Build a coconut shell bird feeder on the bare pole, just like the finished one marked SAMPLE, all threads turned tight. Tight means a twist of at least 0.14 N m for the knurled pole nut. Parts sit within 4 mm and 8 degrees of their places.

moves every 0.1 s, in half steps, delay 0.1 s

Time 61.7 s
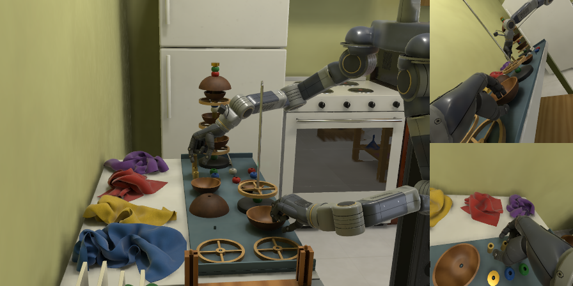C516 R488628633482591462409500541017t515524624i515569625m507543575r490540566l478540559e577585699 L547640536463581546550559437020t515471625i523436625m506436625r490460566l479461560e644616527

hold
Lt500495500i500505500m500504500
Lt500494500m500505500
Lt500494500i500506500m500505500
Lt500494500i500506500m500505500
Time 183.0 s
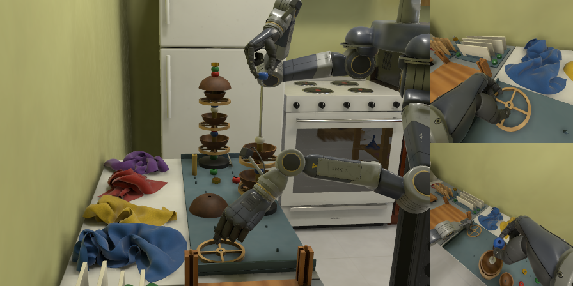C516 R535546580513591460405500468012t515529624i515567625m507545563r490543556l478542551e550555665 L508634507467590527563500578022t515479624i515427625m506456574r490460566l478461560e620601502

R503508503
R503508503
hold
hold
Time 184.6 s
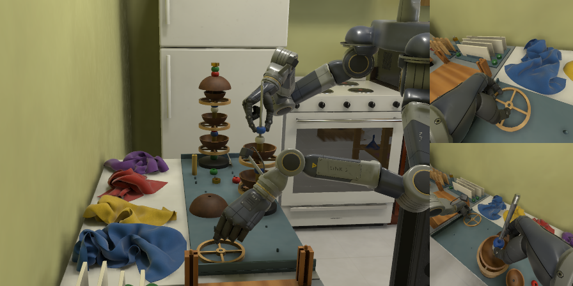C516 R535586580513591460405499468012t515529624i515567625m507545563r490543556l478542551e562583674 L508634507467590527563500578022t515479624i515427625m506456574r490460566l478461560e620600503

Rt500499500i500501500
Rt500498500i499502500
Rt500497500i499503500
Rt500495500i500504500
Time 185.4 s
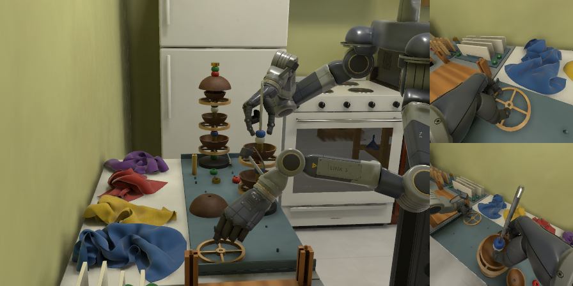C516 R535587580513591460405500468023t514521624i515574625m507544567r490541560l478541554e563585674 L508634507467590527563500578022t515479624i515427625m506456574r490460566l478461560e620600503

Rm500500505r500500502l500500503
Rm500499504l500500502
Rr500500502
Rr500500502
Rr500500502l500500501
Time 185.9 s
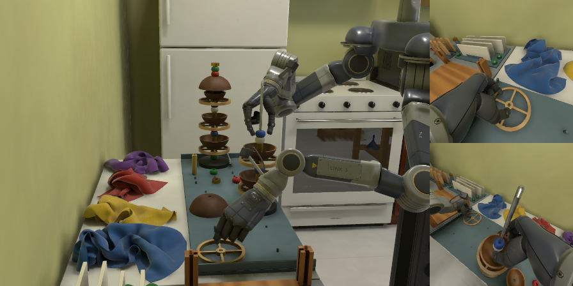C516 R535587580513591460405500468023t514520624i515573625m507543574r490541563l478540558e563585674 L508634507467590527563500578022t515479624i515427625m506456574r490460566l478461560e620600503

R501498503r500500502 L501500503
R499488506 L500510504
R497476512r500499501l501499501 L498522505
R496468518500498500500r500499501 L494532508
R496466524500496500500 L493538510
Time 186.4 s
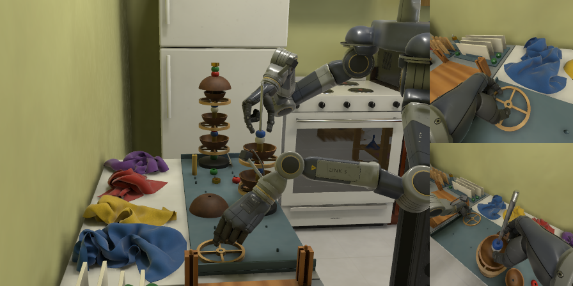C516 R535585581513591460405499468023t514520624i515573625m507543574r490541565l478540559e563584675 L508637508467590527563500578022t515479624i515427625m506456574r490460566l478461560e620601504

R495480531500490504500 L494534508
R498502534500484509500 L498526505t500495500i500503500
R499522541501476513500 L500512504i500504500
R499534548500470515500e547534551 Lt500495500i500504500
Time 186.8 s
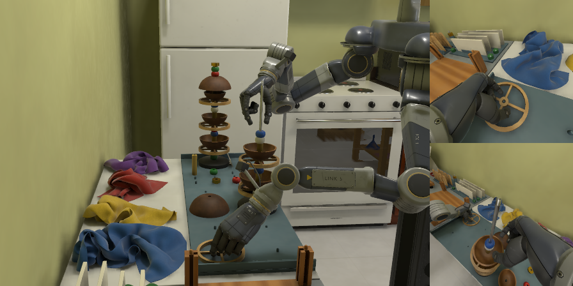C516 R533581587513591461408497462023t514520624i515573625m507543574r490540566l479539560e564583679 L506644509467590527563500578021t515478624i515428625m506456574r490460566l478461560e619603506

R498542549499468517500 Lt500495500i500504500
R497546547499468517500 Lt499495500i500504500
R499548546498468519500 Lt499495500i500504500
R501550547497470521500 Lt499495500i500504500
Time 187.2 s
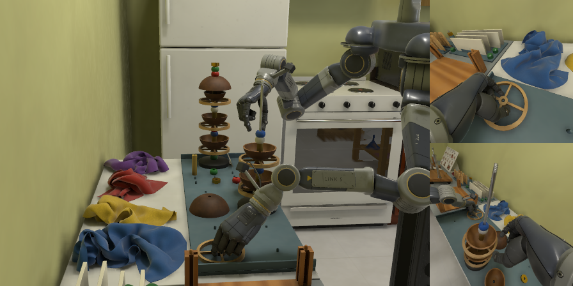C516 R533590597510593464420486442023t514520624i515573625m507543574r490540566l479539560e576592689 L506644510467590527563500577015t516474625i515433625m506456574r490460566l478461560e619603506

R503552547497470521500 L500504500498498499500t499494499i500504500
R503552547496470520500 Lt499493499i500504500
R505554548493472521500 L501504498i500501500
R507556549492472523500 Lt499497499i500503499
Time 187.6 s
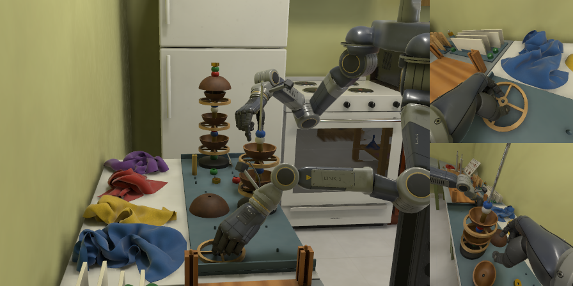C516 R533601608504593463438473426023t514520624i515573625m507543574r490540566l479539560e592602694 L506644510467590527563500578010t516472625i515436626m506456574r490460566l478461560e619603506

R509558548491472525500e570532494 Lt499492498i501508498m500500498r500499499l501499498
R511560549489474524500 Lt500487496i502513496m500500497r500500497l501500497
R512562551488476523500 Lt500484496i502514496m500500497l501500497
R510562551485476524500 Lm500500497r500500497l501500497
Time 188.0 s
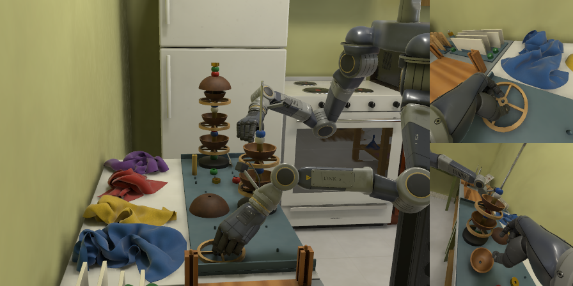C516 R534614618496589455460458419023t514520624i515573625m507543574r490540566l479539560e608610692 L506644510467590527563500578009t516471624i515438625m506456573r490460565l479461558e619603506

R511564544485478524500 L503502499t500485496m500500497r500500497
R511562535487482520500 Lm500500497r500500497l501500498
R507548518491488511500 Lm500500497r500500497l500500498
R503534503496494505500
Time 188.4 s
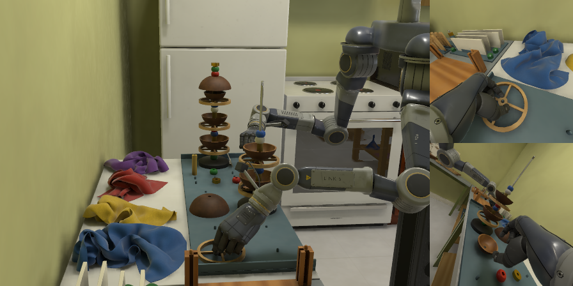C516 R536627627489582444480443420023t514520624i515573625m507543574r490540566l479539560e618614685 L506644510467591527563500578008t516470624i515438625m507456569r490460561l479461555e619603506

R501516498 Lm500500497r500499497l500500498
R501504498
Lm500500497l500499498
hold
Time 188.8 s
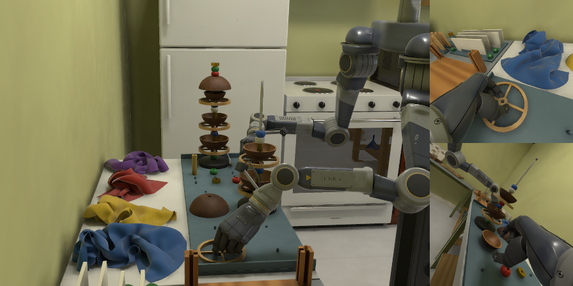C516 R536632627489581442484441421023t514520624i515573625m507543574r490540566l479539560e618615684 L506644510467591527563500578008t516470624i515438625m507456565r490460558l479461553e619603506

Lm500499498r500499499
hold
Lm500499499l500499499
Lr499499499
R501500498
hold
R500498500
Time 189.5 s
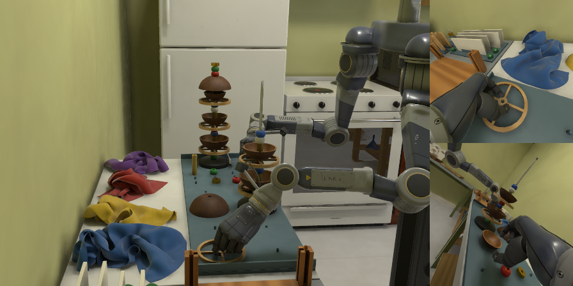C516 R536632627489581442484441421023t514520624i515573625m507543574r490540566l479539560e618615684 L506644510467591527563500578009t516470624i515438625m507455563r490458556l478459551e619603506

hold
Rt500499501i500502501m499500502
Rt500492502i501510502m499501512
Rt500481502i502520502m498515535
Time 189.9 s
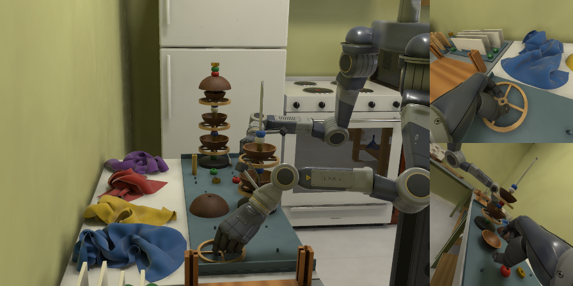C516 R536632627489581442484441421024t514520624i515575626m506543575r490540566l479539560e617615684 L506644510467591527563500578009t516470624i515438625m507455563r490458556l478459551e619603506

Rt501473499i504523499m498537546
Rt501476497i506518498m499558537
Ri506512497m502544516
Rm502529502
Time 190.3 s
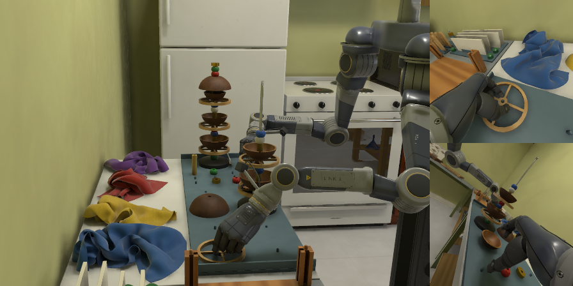C516 R536632627489581442484441421087t515492624i520599626m504588626r490540566l479539560e617615684 L506644510467591527563500578009t516470624i515438625m507455563r490458556l478459551e619603506

hold
hold
hold
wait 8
Rt500504501i501498500m500497500 L501490498e498490490
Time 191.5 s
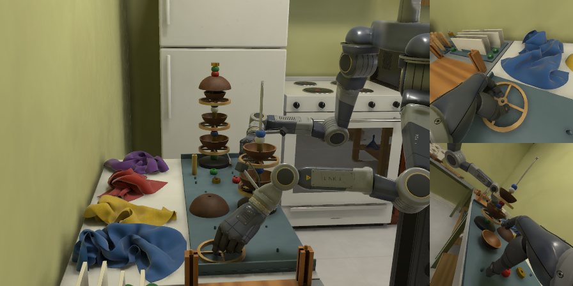C516 R536632627489581442484441421096t515488623i523605624m506606625r490540566l479539560e617615684 L506644510467591527563500578009t516470624i515438625m507455563r490458556l478459551e619603506

Rt500514501i501490501m500489500 L503472499
Rt500516501i500488500m500487500 L503444503500504500500t499488496i502512496r500499499l500499500
Rt500513500m500487500 L505422509500508500500t499493498i501507498
Rt500512500i500491499m500487500 L505406518500516500500t500494498i501506498m500500501r500499500l500500501e490468469
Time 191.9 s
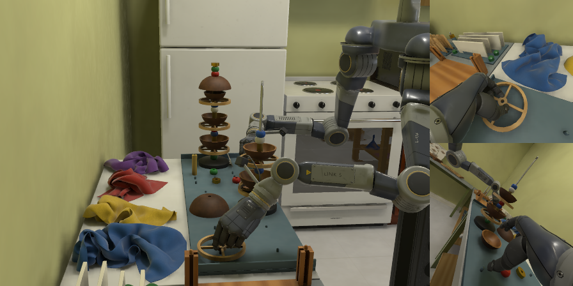C516 R536632627489581442484441421081t515500625i524595626m506596625r490540566l479539560e617614684 L506639510467591527563500577008t515470624i515438625m507455563r490458556l478459551e618601504

Rt500514500i500487500m500488500 L507400529500522500500r500500501l501501501e486460463
Rt500515500i500486500m500488500 L509398539500530500500t501492498i501507498e483458464
Rt500512500i500487500m500488500e499496508 L511402544500534500500t501490498i501509498e481456468
Rt500509500i500488500m500489500 L510406546500538500500t502489497i502510497e478452471
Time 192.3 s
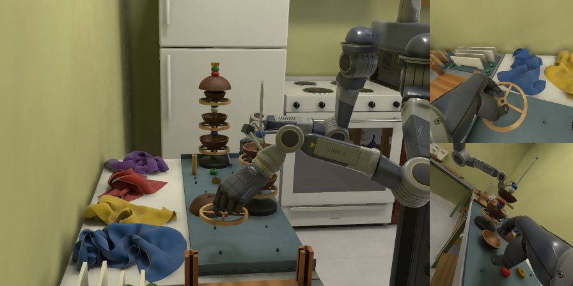C516 R536632627489581442484441421050t515516624i524581625m506581625r490540566l479539560e617615684 L508618516472591531575500566009t515470624i515438625m507455564r490457557l478459552e616594497

Rt500508500i500489500m500489500 L509408548500538500500t502488497i502512496m500500499l500499499e475450473
Rt500509500i500489500m500489500 L510406546502538501500t501487496i502514495r500499499
Rt500502499i500499500m500499500 L510406546503538499500t501486496
Rt500501500i500498500m500498500 L511404544501538498500
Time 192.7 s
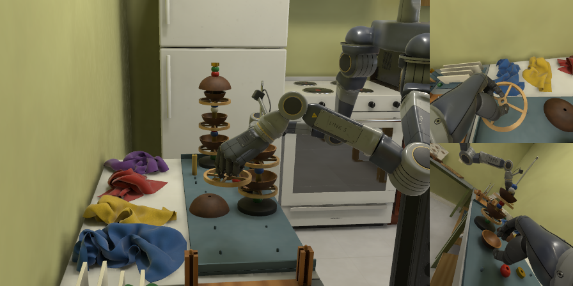C516 R536632627489581442484441421025t515527625i524567625m506567625r490540566l479539560e617614685 L510598526481591538590501543008t515470624i515438625m507455563r490457556l478458551e611583491

Rt500501500 L511402544500538500500t501488497i502511497e462440487
Rt500508498i500495499m500495499r500500499l500500499 L513402545500538500500t501489497i501510497e460438491
Rt500501500i500500501m501500500r500500501l501500500 L515402546502538501500t501491498i501508498e460442497
Rt500505499i500498500m500498500r500500499l500500499 L517408547502536501500t501492498i501507498e459446504
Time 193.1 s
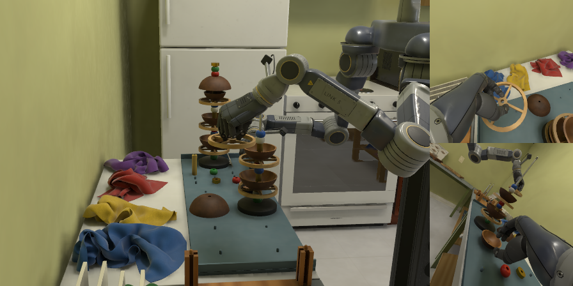C516 R536632627489581442484441421020t515530624i524565625m506565625r490540566l479539559e618614685 L512577536494591541599500516009t515470624i515438625m507455563r490457556l478458551e603571489

Rt500498501r500500501l500500501 L518414549500536500500t501494499i501506499m500500501r500501501l501501501e456448511
Rt500502500i500497499r500500499l500501500 L521420555500538500500e456450516
Rt500497501i500501500m500501500r500500501l500500501 L524428559500538500500i501506498m500501502e456454520
Rt500504499i500498499m500498499r500500499l500500499 L526436560500536500500i501507498r500500501l500500501e460460522
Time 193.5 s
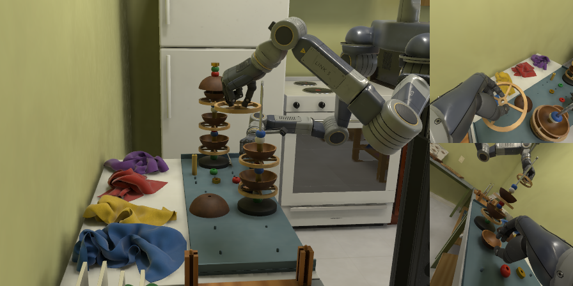C516 R536632627489581442484441421016t515532624i524563625m506563625r490540566l479539560e618614685 L517558547505591542599500488009t516470624i515437626m507455563r490457557l478459551e594559490

Rt500499500i500500501m500499500r500500501l500499500 L530444561503536499500e460466526
L533452565503538499500e461468529
L532458567500538500500
L532466567500536500500
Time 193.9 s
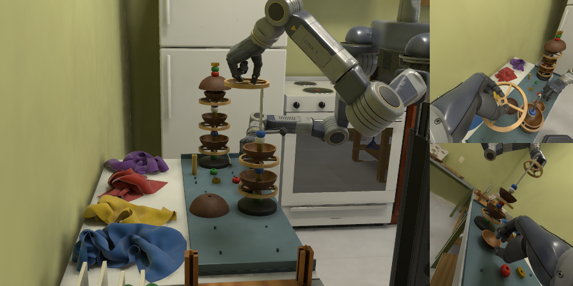C516 R536632627489581442484441421015t515532624i524563626m506562625r490540566l478539559e618614685 L523546560517591539592500461009t516470625i515437625m507456565r490458558l478459552e586551495

L530478561500532500500
Rl500501500 L524496545500524500500
L516512529500516500500
L511522516
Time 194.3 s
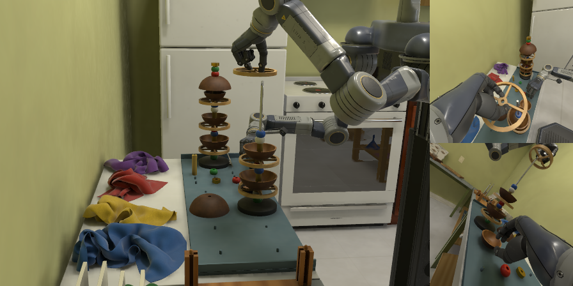C516 R536632627489581442484441421016t515532624i524562626m506562625r490540566l478539560e618614685 L529541572525591533580500440009t516470625i515437625m507456565r490458558l478459552e579548502

L505524504
L503516499
L503506499502500501500
hold
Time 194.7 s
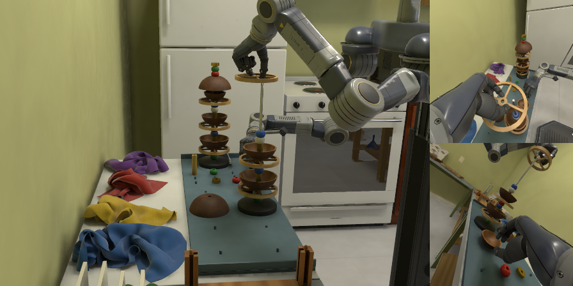C516 R536632627489581442484441421016t515532624i524562626m506562625r490540566l478539560e618614685 L530546574527591533578500437009t516470625i515437625m507456565r490458558l478459552e579552502

hold
hold
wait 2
L509498509
L517498516
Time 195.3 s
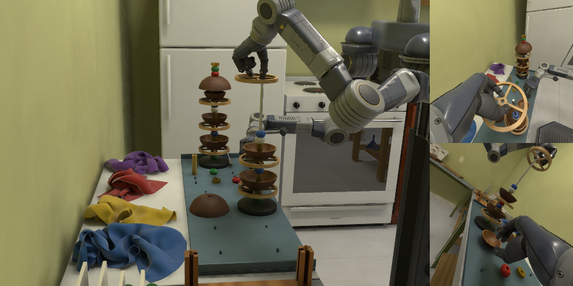C516 R536632627489581442484441421016t515532624i524562626m506562625r490540566l478539560e618614685 L530546574526591533578500437009t516470625i515437625m507456565r490458558l478459552e579552502

L522500520e501494498
L521500522e501494498
L517500516e500500500
L511502509e499506502
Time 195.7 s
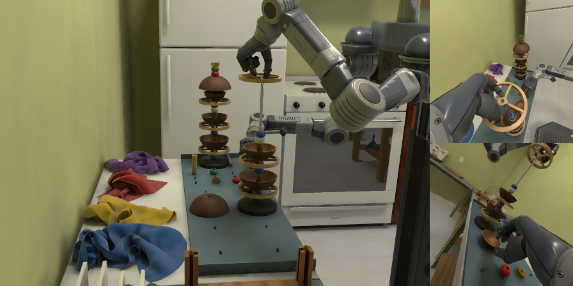C516 R536632627489581442484441421016t515532624i524562626m506562625r490540566l478539560e618614685 L533546578526591533578500437009t516470625i515437625m507456565r490458558l478459552e579552502

L505506502
L504510502
L502510501
L503508499
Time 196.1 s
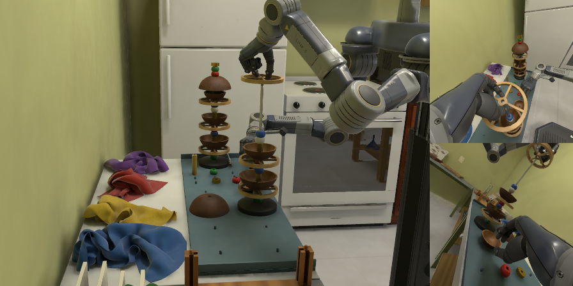C516 R536632627489581442484441421016t515532624i524562626m506562625r490540566l478539560e618614685 L534547580526591533578500437009t516470625i515437625m507456565r490458558l478459552e580553502

hold
Lt502493498i501506498
hold
hold
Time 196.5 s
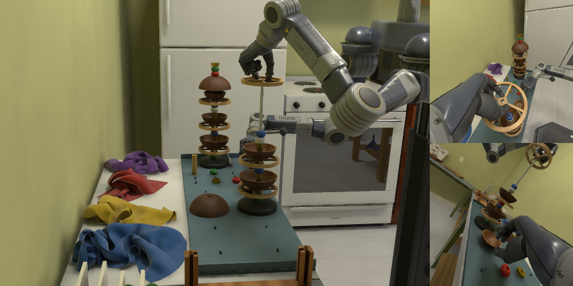C516 R536632627489581442484441421016t515532624i524562626m506562625r490540566l478539560e618614685 L534548579526591533578500437009t516470625i515437625m507456565r490458558l478459552e580554502

L502510501
L504526502
L504550500
L503570499
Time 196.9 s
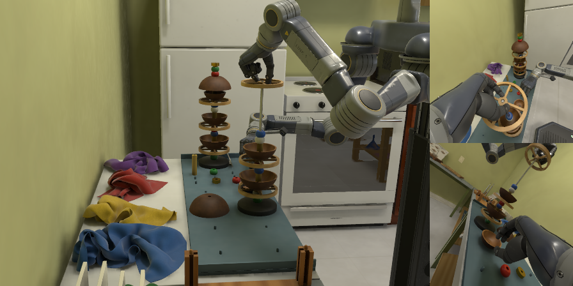C516 R536632627489581442484441421016t515532624i524562626m506562625r490540566l478539560e618614685 L534551580526591533578500437009t517470624i516437625m507456565r490458558l478459552e580556502

L501588498e525558493
L503596499e532562492
L504592500
L504580500t499494499
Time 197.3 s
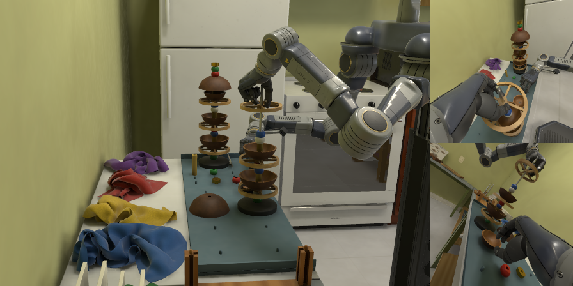C516 R536632627489581442484441421016t515532624i524562626m506562625r490540566l478539560e618614685 L534569579526591533578500437008t517470624i516437625m507456565r490458558l478459552e586568500

L502558501
L502534501500498500500t500496499i501505499
L502516501t501498500i500502500
Lt501500500i500499500
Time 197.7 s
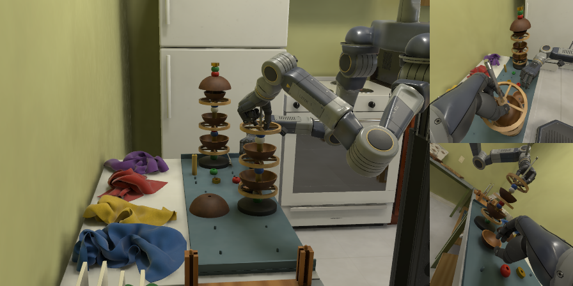C516 R536632627489581442484441421016t515532624i524562626m506562625r490540566l478539560e618614685 L534583579526590534578500438009t516470625i516437625m507456565r490458558l478459552e590578501

Lt501502500i500498500
Lt500503500i500497500
Lt500504500i500496500
Lt499505500i499495500m500501503r500502503l501502502
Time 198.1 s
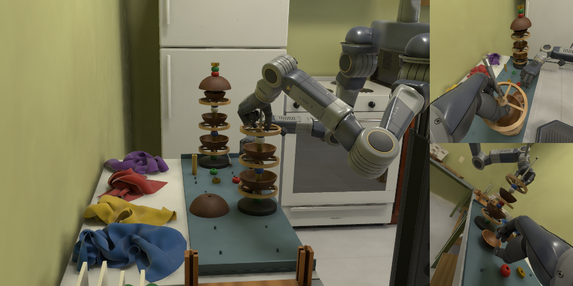C516 R536632627489581442484441421016t515532624i524562626m506562625r490540566l478539560e618614685 L535584579526590534578500438013t517473625i516434625m507456565r490458558l478459552e591578501

Lm500500506r500501504l500501504
Lt499502500i500497500m499501507r500500504
Lm499500503r500500504l500500502
Lm500500502r500500502l500500502
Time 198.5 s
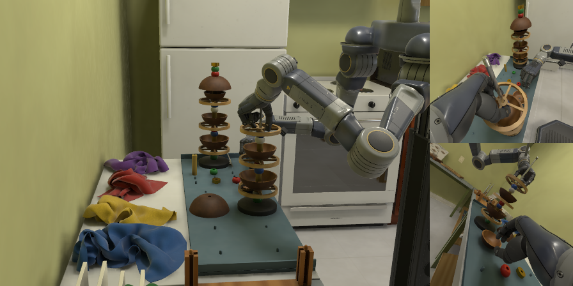C516 R536632627489581442484441421016t515532624i524562626m506562625r490540566l478539560e618614685 L535583579526590534578500438019t516477625i515429625m506457571r490458562l478460556e591578501

Lm500500502r500500502
Lr500500502l500500502
Lt499500500m500500502
Lr500501501l501500501
R503502499 L503496499r500501501
R501510492 L503486499
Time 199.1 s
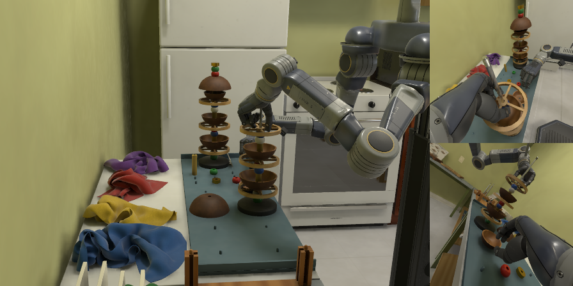C516 R536632627489581442484441421016t515532624i524562626m506562625r490540566l478539560e618614685 L535583579526590534578500438019t515477625i516429625m506457574r490459565l478460559e591578501

R501522483 L501474498l500501501
R500532476499500502500 L495456491
R497536472 L488444477499498502500e484458491
R497532477 L483454453e496464485
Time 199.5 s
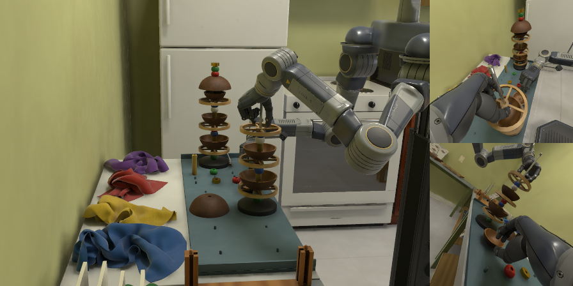C516 R535636624489581442484441421016t515532624i524562626m506562625r490540566l478539560e617615683 L534578579526590534578500438019t515477625i516429625m506457574r490460566l478461559e589575501

R499524482t500502500i500494499m500497500 L482474433501496503500e513484480
R500514489t500503500m500496500 L492506420501496503500
Ri500494500 L508534414501496503500
Rt500503500i500496500m500496500 L531554424
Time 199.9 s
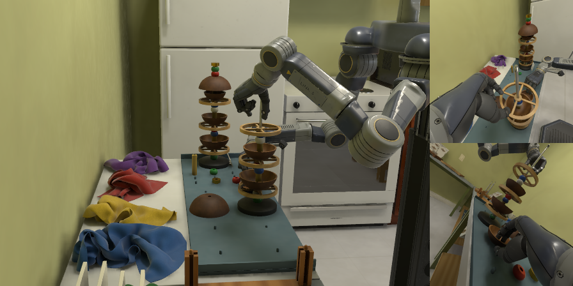C516 R534642620489581442484441421011t515533624i524558625m506560625r490540566l478539560e617616681 L530573565524591534580502440019t515477625i516429625m506457574r490460566l478461560e591571496

Rt500503500i500495500m500496500 L552562442
Ri500494500m500496501 L566564459e578556491
Rt500503500m500496500 L572566471501502498500e581556499
Rt500499500i500500499m500495500 L575568479499504497500e581556510
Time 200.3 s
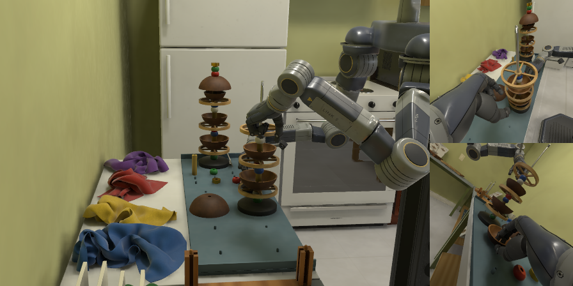C516 R534642620488581442484441421004t515536624i524554626m506555625r490540566l478539560e617616681 L540586552523591535581503441019t515477625i516429625m506457574r490460566l478461560e608584493

Rt500505498i499496498m500498498r500500499 L574570480499504497500e581556520
Rt501513496i498494497m500497497r500500497l501500498 L572570480499502497500e582554527
Rt502518494i498491497m500495497 L569572478499502497500
Rm500494497r500500497l501500497 L562568479
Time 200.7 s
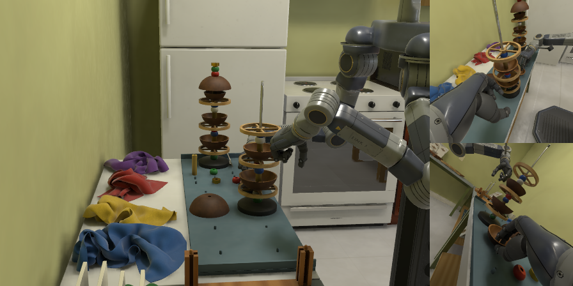C516 R534642620488581442484441421001t515536624i524552625m506553625r490540565l478539559e617615681 L556601547525590535580502440019t515477625i516429625m506457574r490460566l478461560e626596497

Ri497491497m499493497r500500497 L552560481498502499500
Rr500500497l501500498 L538542488
Rr500500497l500500498 L523524493498502499500
L511512496
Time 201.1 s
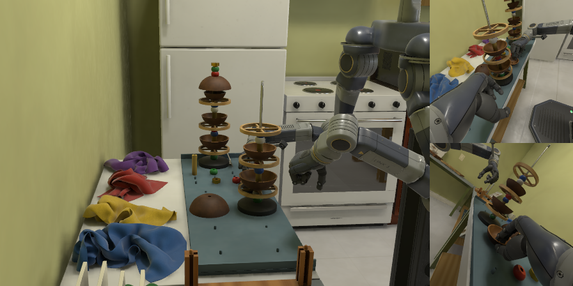C516 R535642620488581442484441421000t515538624i523552626m506553625r490540562l479539556e616615681 L567614543525591534579501439019t515477625i516429625m506457574r490460566l478461560e640605507

Rr500500497l500500498
hold
Rr500501497l500501498 L502498501
R502496501
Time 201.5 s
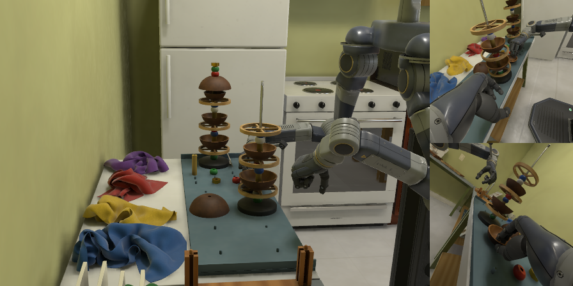C516 R534642620488581442484441421000t515538624i523552626m506553625r490540559l479540553e616615681 L568616542526591533579500438019t515477625i516429625m506457574r490460566l478461560e641606508

R502486501
R502470501r500501499l500501499
R502444501
R501420503e489490524
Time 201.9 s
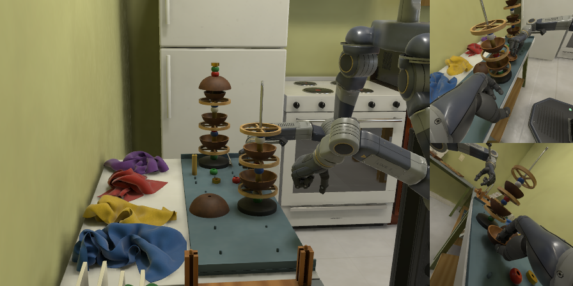C516 R534638620488581442484441421000t515538624i523552626m506553625r490541557l478541552e616615682 L568616542526591533579500438019t515477625i516429625m506457574r490460566l478461560e641606507

R501402503t502515494r499502499l500501499e484484532
R503392503500502500500e478482534
R504390502e474478534
R502390501500502500500e467474536
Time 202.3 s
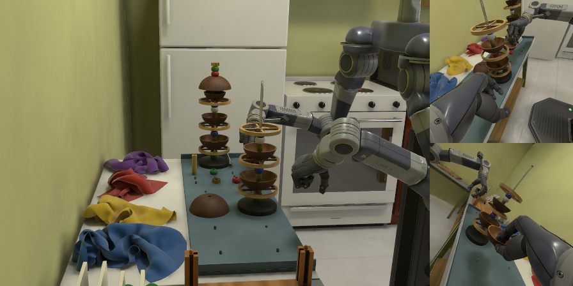C516 R534616621488581443483442421000t515538623i523552626m506553625r490543556l478542551e613612688 L568616542526591533579500438019t515477625i516429625m506457574r490460566l478461560e641606507

R503390497498504499500e461470538
R505390498497504501500e459466539
R504388495499504502500e453460538
R506388492500504500500e447452536
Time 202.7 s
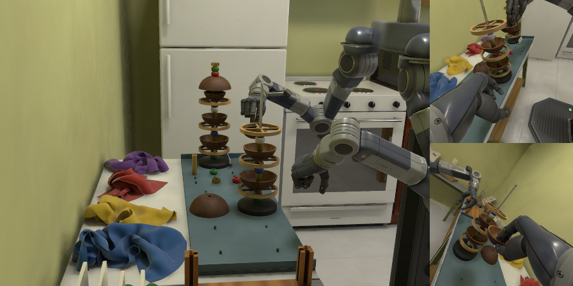C516 R535592620486581443482441421000t515538623i523552626m506553625r490543556l478542551e605606696 L568616542526591533579500438019t515477625i516429625m506457574r490460566l478461560e641606507

R506390487498504499500e444448532
R506392485497504501500e443442530
R507392484499506502500e440434526
R508392477498506499500e436426520
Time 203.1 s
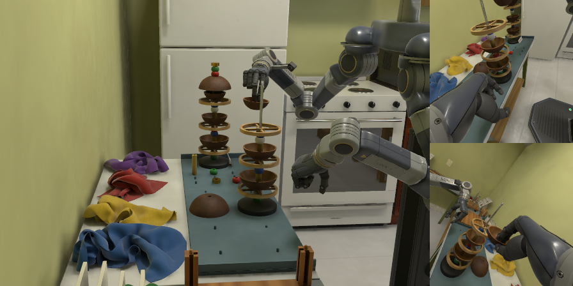C516 R536568617485581444479442422000t515538623i523552626m506553625r490543556l478542551e593594704 L568616542526591533579500438019t515477625i516429625m506457574r490460566l478461560e641606508

R507394468498506499500e435420513
R507400459497506501500e437416505
R510418443499506502500
R510438428500508500500t501515495i499491496m500494497
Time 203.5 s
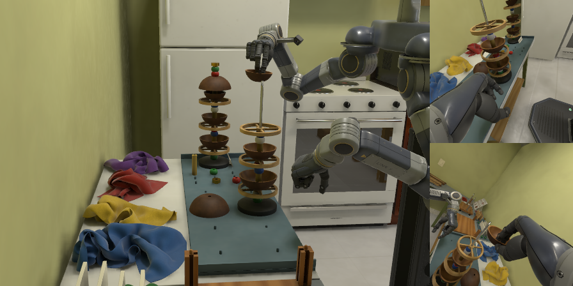C516 R537546609482581444476441423000t515538623i523552626m506553625r490543556l478542551e579576707 L568616542526591533579500438019t515477625i516429625m506457574r490460566l478461560e641606508

R509470416498508499500
R509496416497508501500
R507508435e472478474
R505508463i498493497e485488485
